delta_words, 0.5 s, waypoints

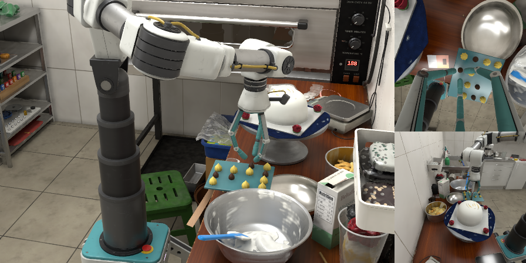R 147 718 1250, 0 100 0, -49 0 -87, 24, tips 0 -18 200, 16 9 199, -16 9 199. Base. Camera 1628, 0 46 89, 100 1 0

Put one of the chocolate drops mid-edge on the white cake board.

R down 26 tipaway 0 close 1t500500499i500500500m500500500 B500500500
